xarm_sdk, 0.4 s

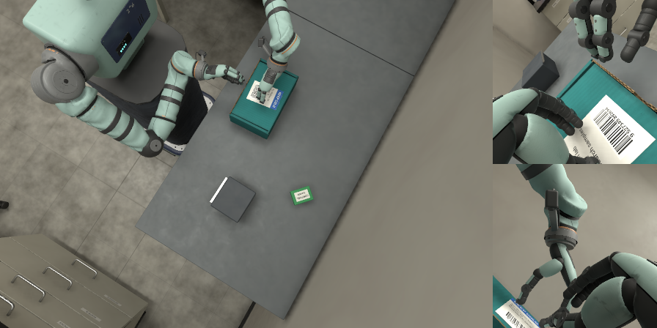R 410 88 934, 81 17 -56, 55 12 83, 17, tips 13 25 105, 17 54 105, 4 54 105. L 500 110 899, 1 0 -100, -7 100 0, 36, tips 12 -17 104, 18 -64 105, 3 -66 106. Base. Camera 655 -284 1888, -8 14 -99, 87 49 0
right.set_servo_cartesian([409.7, 88.0, 934.5, 123.9, 0.2, 101.6])
right.set_gripper_position(175)
right.move_thumb(13.2, 24.5, 104.6)
right.move_index(17.4, 53.7, 105.4)
right.move_middle(3.9, 53.7, 105.0)
left.set_servo_cartesian([499.8, 110.4, 899.4, -179.9, 0.7, -175.9])
left.set_gripper_position(382)
left.move_thumb(11.9, -16.6, 104.1)
left.move_index(17.8, -64.4, 105.0)
left.move_middle(3.3, -66.3, 105.9)
base.move(0.0, 0.0, 0.0)

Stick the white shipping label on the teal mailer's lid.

right.set_servo_cartesian([403.6, 51.4, 965.8, 138.3, 0.4, 111.0])
right.move_thumb(13.0, 24.3, 104.2)
right.move_index(17.4, 53.8, 105.4)
right.move_middle(4.0, 53.2, 105.0)
left.set_servo_cartesian([462.3, 108.8, 892.9, -179.9, 0.7, -176.0])
left.set_gripper_position(389)
left.move_thumb(13.1, -15.2, 104.2)
left.move_index(17.8, -64.4, 105.4)
left.move_middle(3.3, -64.2, 104.9)
base.move(0.1, 0.0, 0.0)
